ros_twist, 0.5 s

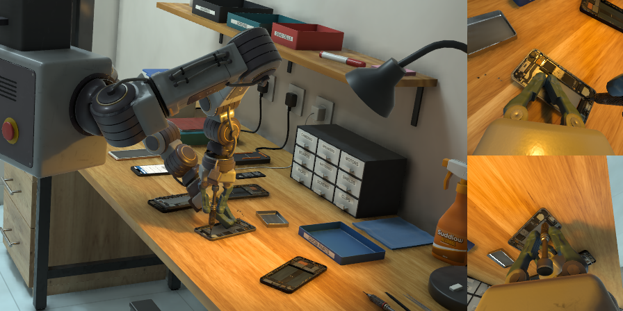R 348 -192 71, 0 0 -100, -80 61 0, 12. L 422 -180 15, 20 -74 -64, -96 -27 0, 0. Base. Camera -850 -1219 688, 74 61 -30, 66 -75 11

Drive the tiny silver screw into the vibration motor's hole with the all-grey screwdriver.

right_twist: {linear: {x: 0.004, y: -0.003, z: 0.005}, angular: {x: -0.01, y: -0.01, z: 1.71}}
right_gripper: {position: 0.000}
left_twist: {linear: {x: 0.000, y: 0.000, z: 0.000}, angular: {x: 0.00, y: 0.00, z: 0.00}}
left_gripper: {position: 0.000}
cmd_vel: {linear: {x: 0.000, y: 0.000}, angular: {z: 0.000}}
